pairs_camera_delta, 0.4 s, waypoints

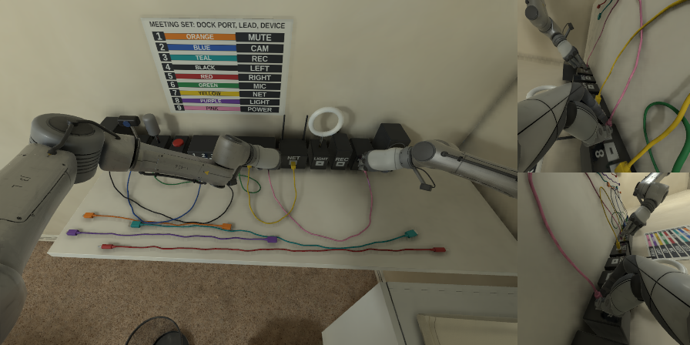R 380 -18 819, 4 8 100, -100 -4 4, 0, tips 17 40 135, 17 62 136, 7 48 68, -11 46 60. L 35 -25 824, 4 7 100, -100 -5 4, 0, tips 17 -40 134, 17 -61 136, 7 -49 68, -11 -47 60. Base. Head 0 47. Camera 632, 0 -68 -73

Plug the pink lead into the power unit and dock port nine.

R: position x=+0 y=-4 z=+4 rotation rx=+0.2 ry=+0.1 rz=+0.0 thumb thumb_x=+2 thumb_y=+15 thumb_z=-5 index index_x=+2 index_y=-15 index_z=-5 middle middle_x=+0 middle_y=+0 middle_z=+0 ring ring_x=+0 ring_y=+0 ring_z=+1 | L: position x=+0 y=-3 z=+5 rotation rx=+0.1 ry=-0.1 rz=+0.0 thumb thumb_x=+2 thumb_y=-13 thumb_z=-4 index index_x=+2 index_y=+14 index_z=-5 middle middle_x=+0 middle_y=+0 middle_z=+1 ring ring_x=+0 ring_y=+0 ring_z=+0 | base forward=+0 left=+0 turn_left=+0.0 | head pan=-0.1 tilt=+0.0
